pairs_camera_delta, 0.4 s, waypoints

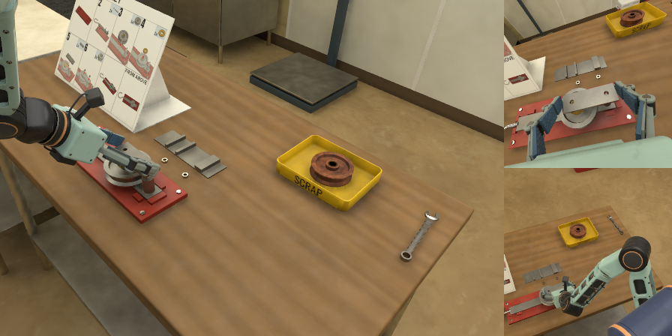R -240 -28 841, 46 20 87, 72 49 -50, 114. Base. Camera 619, 6 -77 -63

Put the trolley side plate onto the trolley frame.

position x=-1 y=+7 z=+6 grip=-9
